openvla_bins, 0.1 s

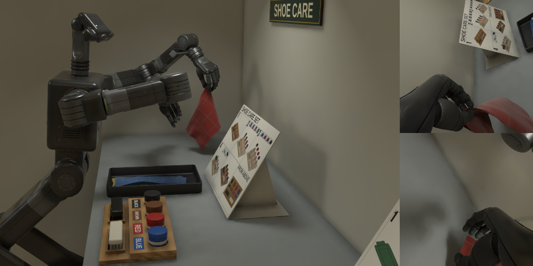R -115 -44 1986, 42 86 28, -10 -27 96, 43, tips 15 20 124, 21 77 125, 4 78 125, -13 78 122, -28 80 110. L 35 -185 1963, 17 92 36, -62 -19 76, 0, tips 15 -40 124, 21 -55 125, 4 -55 125, -13 -50 122, -27 -52 109. Base. Camera 602, 0 -97 -25

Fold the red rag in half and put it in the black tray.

131 128 127 125 130 128 122 128 128 128 128 128 128 128 128 128 128 128 128 128 128 128 130 128 128 127 121 127 0 128 128 128 128 128 128 128 128 128 128 128 128 128 128 128 128 128 128
